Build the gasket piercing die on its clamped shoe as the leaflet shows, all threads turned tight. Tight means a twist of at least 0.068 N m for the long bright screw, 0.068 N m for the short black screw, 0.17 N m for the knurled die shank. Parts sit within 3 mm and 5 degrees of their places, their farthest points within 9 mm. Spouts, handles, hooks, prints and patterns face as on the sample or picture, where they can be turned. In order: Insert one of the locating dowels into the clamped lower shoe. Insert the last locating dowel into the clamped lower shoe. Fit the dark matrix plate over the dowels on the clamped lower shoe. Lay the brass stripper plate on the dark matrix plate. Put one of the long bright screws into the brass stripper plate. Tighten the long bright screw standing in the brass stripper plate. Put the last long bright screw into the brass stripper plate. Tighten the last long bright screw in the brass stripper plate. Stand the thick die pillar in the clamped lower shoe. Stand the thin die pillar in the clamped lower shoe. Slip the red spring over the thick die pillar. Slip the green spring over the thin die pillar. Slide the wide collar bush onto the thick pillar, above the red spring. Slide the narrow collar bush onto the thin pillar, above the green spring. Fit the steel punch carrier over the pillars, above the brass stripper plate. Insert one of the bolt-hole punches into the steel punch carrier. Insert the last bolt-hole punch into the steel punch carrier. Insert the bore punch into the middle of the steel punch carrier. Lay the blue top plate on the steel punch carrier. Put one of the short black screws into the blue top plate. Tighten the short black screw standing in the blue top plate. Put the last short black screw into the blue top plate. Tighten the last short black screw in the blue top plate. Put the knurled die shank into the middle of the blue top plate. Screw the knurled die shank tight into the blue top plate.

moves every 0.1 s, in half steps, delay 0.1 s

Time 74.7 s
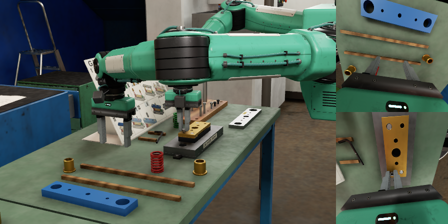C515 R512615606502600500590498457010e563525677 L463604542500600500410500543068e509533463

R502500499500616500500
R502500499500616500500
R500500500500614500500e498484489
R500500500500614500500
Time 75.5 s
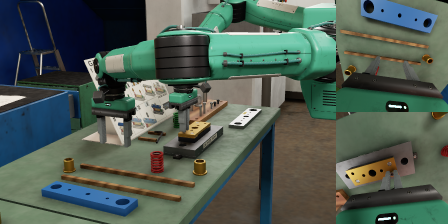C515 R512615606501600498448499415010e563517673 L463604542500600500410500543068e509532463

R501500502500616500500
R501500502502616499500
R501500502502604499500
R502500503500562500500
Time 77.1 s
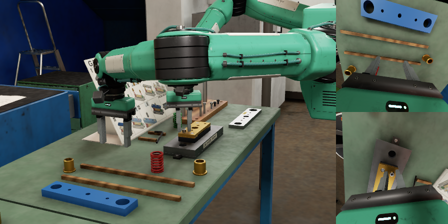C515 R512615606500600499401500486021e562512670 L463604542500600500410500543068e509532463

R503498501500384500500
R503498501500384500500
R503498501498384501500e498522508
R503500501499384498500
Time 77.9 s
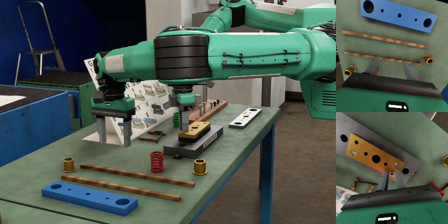C515 R512615606502600500524499403021e562522675 L463604542500600500410500543068e509532463

R503498501497384499500
R501498502499384498500
R501500502500384500500
R503500501500384500500e498512501
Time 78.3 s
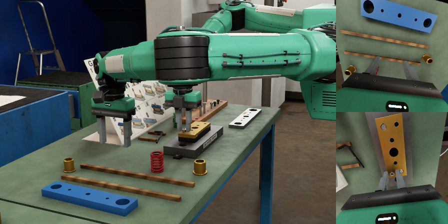C515 R512615606502600501595498468021e563526676 L463604542500600500410500543068e509532463

R503498501500384500500
R503498501500384500500
R503498501500384500500
R503498501500384500500e501512504
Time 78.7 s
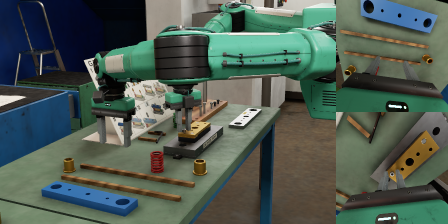C515 R512615606501600501590499544021e563528677 L463604542500600500410500543068e509532463

R503498501499386498500
R501498502500396500500
R501498502500438500500
R503498501500478500500
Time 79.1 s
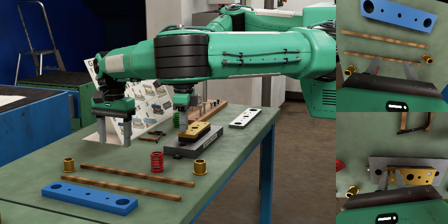C515 R512615606500600501514499599021e563530679 L463604542500600500410500543068e509532463

hold
hold
R503498501500500500479
hold
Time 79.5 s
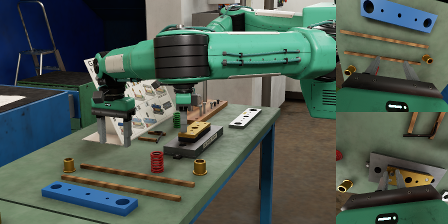C515 R512615606500600501505499600021e563531679 L463604542500600500410500543068e509532463

hold
hold
hold
R504500502500532500500e498492494
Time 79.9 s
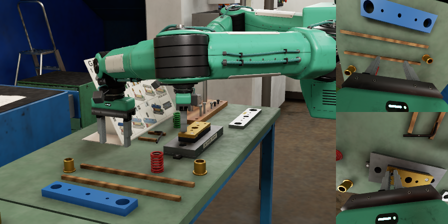C515 R512615606500600501504499600010e563531679 L463604542500600500410500543068e509532463

R504500502500580500500
R504500502500608500500
R503500501500614500500
R503500501500616500500
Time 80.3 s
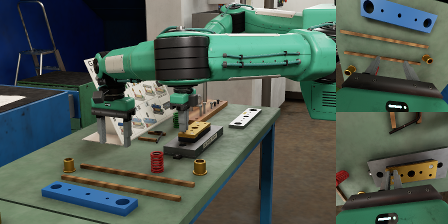C515 R512615606500600501553499585010e563529678 L463604542500600500410500543068e509532463

R504500499500616500500e496490491
R504500499500614500500
R504500499500616500500
R502500499500616500500
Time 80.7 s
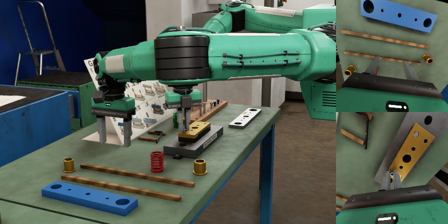C515 R512615606501600501599499512010e563526677 L463604542500600500410500543068e509533463

R502500499500616500500
R502500499500616500500e497488492
R502500499500616500500
R502500499500614500500
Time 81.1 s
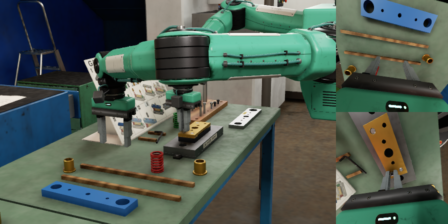C515 R512615606502600499571498430010e563524676 L463604542500600500410500543068e509532463

R500500500500616500500
R500500500500616500500e498484489
R500500500501616502500
R500500500501616502500
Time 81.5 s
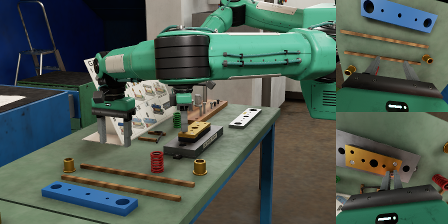C515 R512615606502600498491498400010e563520675 L463604542500600499410500543068e509532463

R500500500500616500500
R501500502500616500500
R501500502500616500500e497474481
R501500502500616500500
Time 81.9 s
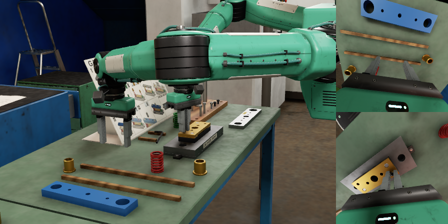C515 R512615606500600498417499445010e563516672 L463604542500600500410500543068e509532463

R501500502500616500500
R502500503502586499500
R502500503502538499500
hold
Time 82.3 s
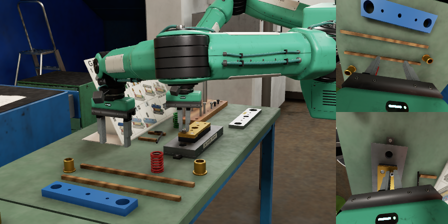C515 R512615606499600499402500521010e562510668 L463604542500600500410500543068e509532463

hold
R502500503501500502511
hold
hold
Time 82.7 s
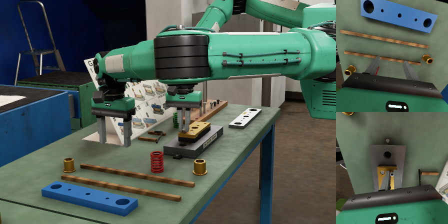C515 R512615606499600499403499525010e562509668 L463604542500600500410500543068e509532463

R503498501500498500500
R503498501500488500500
R503498501500446500500
R503498501500404500500
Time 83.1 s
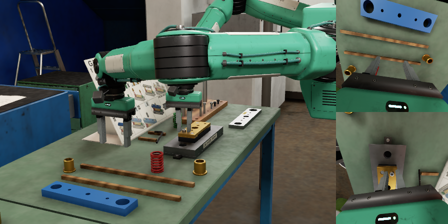C515 R512616606499600499402499522021e562510668 L463604542500600500410500543068e509532463

R503498501500386500500
R503498501500384500500
R503498501499384498500
R503498501498384501500
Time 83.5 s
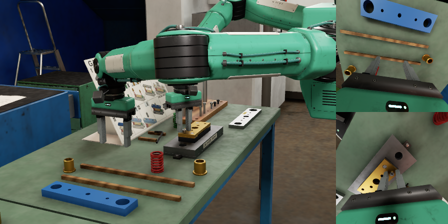C515 R512615606500600499417500444021e562516672 L463604542500600500410500543068e509532463

R503500501498384501500e499520506
R503498501500382500500
R503498501500384500500
R504498502500384500500
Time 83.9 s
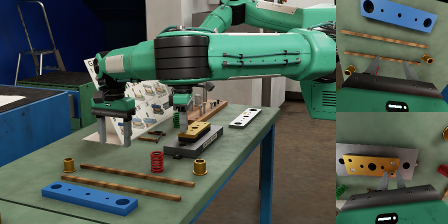C515 R512615606502600499492499400021e563520674 L463604542500600500410500543068e509532463

R504498502500384500500
R503498501500384500500
R503498501500384500500e497512499
R501498502500384500500
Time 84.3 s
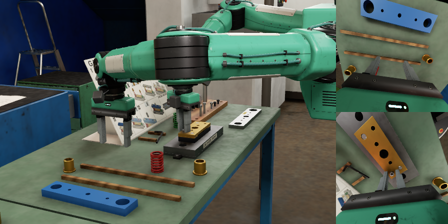C515 R512615606502600500564498423021e562525676 L463604542500600500410500543068e509532463

R503498501499384498500
R503500501499384498500
R501500502500384500500
R503498501500384500500e501506502
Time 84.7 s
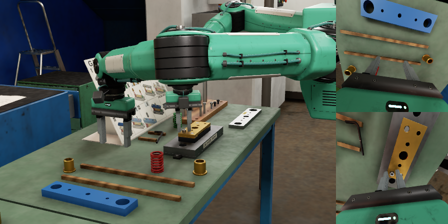C515 R512616606502600501599498513021e562528677 L463604542500600500410500543068e509532463

R503498501500384500500
R503498501500390500500
R501498502500414500500
R501498502499442498500
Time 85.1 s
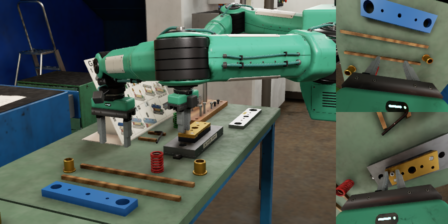C515 R512615606500600502553499585021e563529678 L463604542500600500410500543068e509533463

R501498502500472500500
R503498501
hold
R503498501500500500500
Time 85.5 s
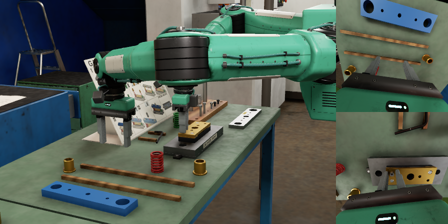C515 R512616606500600502529499596021e563530678 L463604542500600500410500543068e509533463

hold
hold
R503498501500500500479
hold
hold
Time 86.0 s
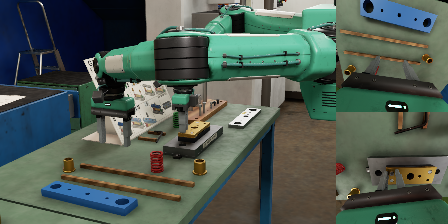C515 R512615606500600502528498596013e563530678 L463604542500600500410500543068e509533463

hold
R503498501498512501500
R503498501498554501500e498494497
R504498502500596500500
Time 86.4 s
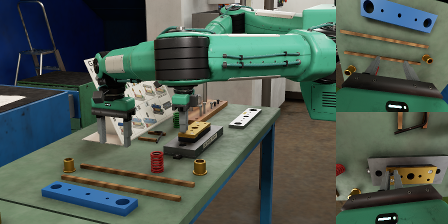C515 R512615606500600502532499595012e563530678 L463604542500600500410500543068e509533463

R503498501500612500500
R503498501500616500500
R503498501500616500500e497490492
R503498501500616500500
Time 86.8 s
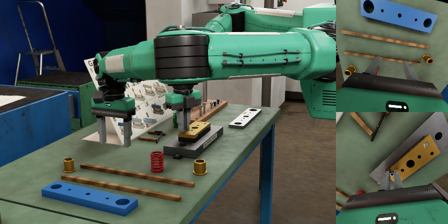C515 R512615606501600501591498543012e563529677 L463604542500600499410500543068e509532463

R503498501500616500500
R503498501500616500500
R502498499500616500500e498490494
R502498499500616500500
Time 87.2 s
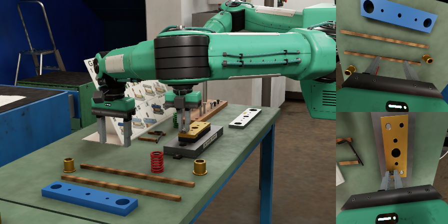C515 R512616606502600500590498456012e563526677 L463604542500600500410500543068e509532463

R502498499500616500500
R502498499500616500500
R502498499500616500500e499482491
R500498500500614500500
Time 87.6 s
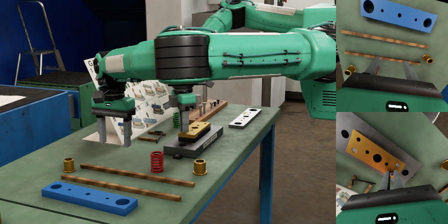C515 R512616606502600498521498402012e563523676 L463604542500600500410500543068e509532463

R500498500500616500500
R500500500501616502500
R500500500501616502500e497478485
R501500502501614502500
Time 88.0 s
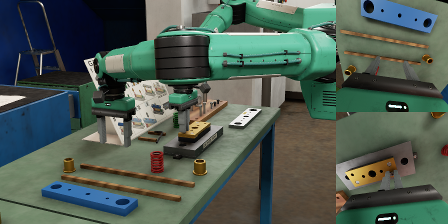C515 R512616606501600498437499422012e563518674 L463604542500600500410500543068e509532463

R501500502500616500500
R501500502500608500500
R501500502501572502500e498480482
R501500502501536502500
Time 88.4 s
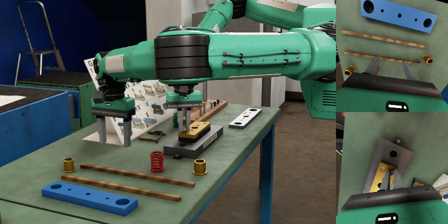C515 R512615606499600499400499496011e562513670 L463604542500600500410500543068e509532463

R501500502500522500500
R501500502498520501500
R501500502498518501500
R501500502500512500500
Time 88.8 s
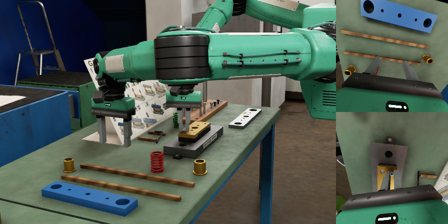C515 R512615606499600499402499519010e562510669 L463604542500600500410500543068e509532463

hold
hold
R503498501500500500500
hold
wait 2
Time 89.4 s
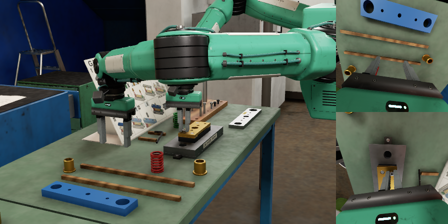C515 R512615606499600499403499523010e562510668 L463604542500600500410500543068e509532463

R503498501500500500511
hold
hold
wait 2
R501488502499500503500
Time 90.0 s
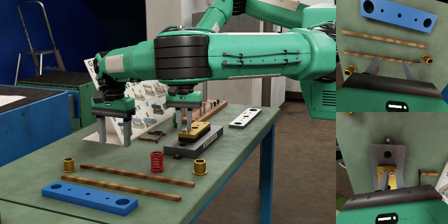C515 R512615606499600499403500523021e562510668 L463604542500600500410500543068e509532463

R503476505499498503505
R512464528500480500500
R520458559500456500500
R527464583500438500500
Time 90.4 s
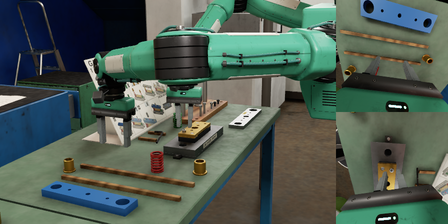C515 R512611608499600499401499517026e565507672 L463604542500600500410500543068e509532463

R533476599503426501500
R533488603503422501500
R532492601502420499500
R532496601502420499500
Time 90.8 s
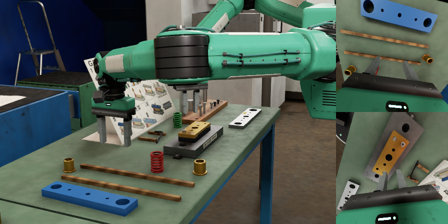C515 R518605629498600499407498464026e578507690 L463604542500600500410500543068e509532463

R532498601503420501500e564514563
R533500603503420501500e566514559
R532500601502420499500e567520556
R532504601502420499500e569524552
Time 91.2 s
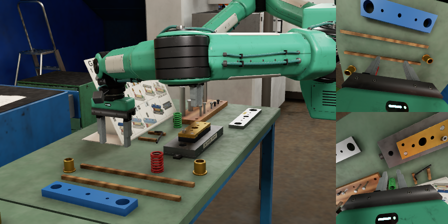C515 R525605652499600500445499417026e593510705 L463604542500600500410500543068e509532463

R533506603503420501500e570524547
R533506603503420501500e568524541
R532506601502420499500e565524536
R530508602502420499500e562524531
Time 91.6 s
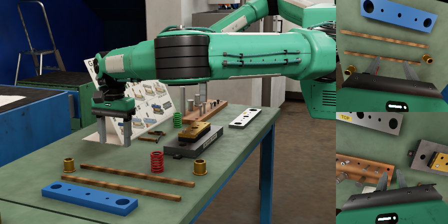C515 R532606675499600500502500400026e610515716 L463604542500600500410500543068e509532463

R530510602502420499500e558524526
R532514601502420499500e556524522
R530514598502422499500e548524518
R528514587503432501500e538522513
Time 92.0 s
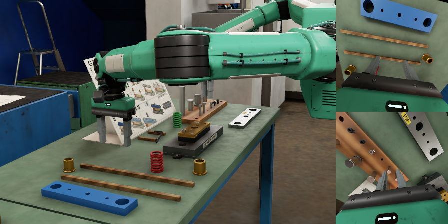C515 R539609698500600500560500420026e624521722 L463604542500600499410500543068e509532463

R523514569501444502500e527516508
R515510548500460500500e515512504
R509506528502476499500
R506502513502488499500
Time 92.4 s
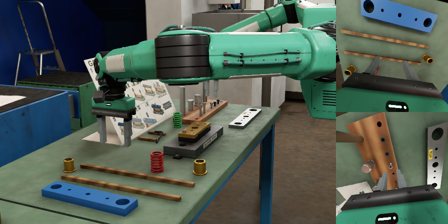C515 R544612714499600500588501452026e632524724 L464604542500600499410500543068e509532463

hold
hold
hold
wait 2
R501498497
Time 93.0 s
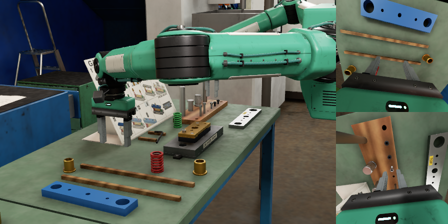C515 R545613716500600501590500457026e633525725 L463604542500600499410500543068e509532463

R499498496
R501498497
hold
hold
R502510499
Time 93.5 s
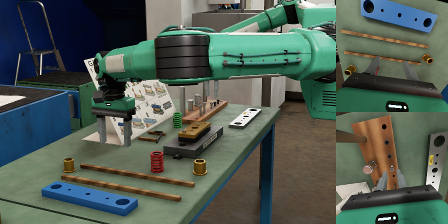C515 R544613715500600501590500457026e632525725 L463604542500600499410500543068e509532463

R502522499
R502528499
R502526499499500498500
R502520499
